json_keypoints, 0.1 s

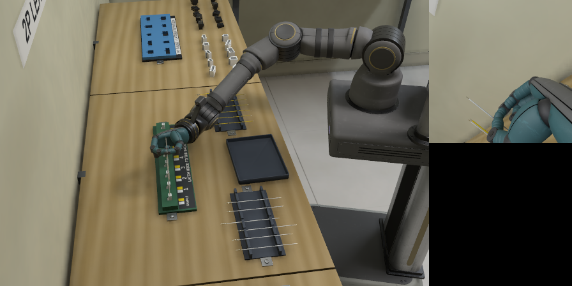R 565 403 927, -28 95 13, 96 28 -4, 0, tips 14 33 90, 16 41 91, 5 37 57. Base. Camera 324 1222 1647, 12 -77 -63, -99 -16 0
{"arm": {"points": [597.8, 288.6, 912.0, 555.0, 400.0, 927.9, 574.1, 405.7, 927.1], "thumb": [14.3, 33.2, 90.3], "index": [16.2, 41.4, 91.4], "middle": [5.4, 37.0, 57.4]}, "base": [0.0, 0.0, 0.000]}

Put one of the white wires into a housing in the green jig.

{"arm": {"points": [598.8, 291.2, 906.9, 556.1, 402.5, 923.8, 575.2, 408.2, 923.0], "thumb": [14.7, 36.7, 88.3], "index": [16.9, 37.7, 89.3], "middle": [5.3, 36.5, 56.8]}, "base": [0.0, -0.1, 0.000]}
